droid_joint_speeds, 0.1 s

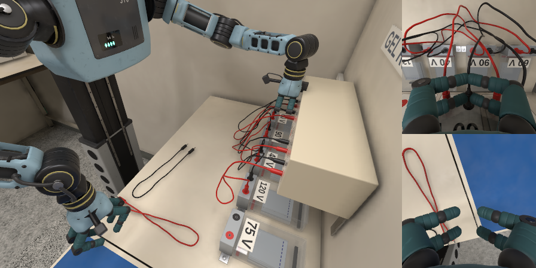R joints 27 92 -77 131 45 -49 164, 280 -343 86, 14 0 -99, -30 -95 -4, 23, tips 19 -20 109, 19 20 109, -19 20 109, -19 -20 109. L joints 61 27 -56 64 59 -95 -62, 577 219 191, -1 0 -100, -1 100 0, 0, tips 19 4 106, 19 -5 107, -19 -9 107, -19 9 107. Torso joints 884. Base. Camera 591 -441 580, -36 69 -63, 89 45 -2

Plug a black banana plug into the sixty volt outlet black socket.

[0.01, -0.03, 0.01, -0.03, 0.03, -0.02, -0.03, 0.79, 0.000, 0.000, 0.000, 0.000, 0.000, 0.000, 0.000, 0.000, 0.000, 0.000, 0.000, 0.000, 0.02, -0.04, 0.00, -0.09, -0.01, 0.02, -0.04, 1.00, 0.000, 0.000, 0.000, 0.000, 0.000, 0.000, 0.000, 0.000, 0.000, 0.000, 0.000, 0.000, 0.000, 0.000, 0.000, 0.00]
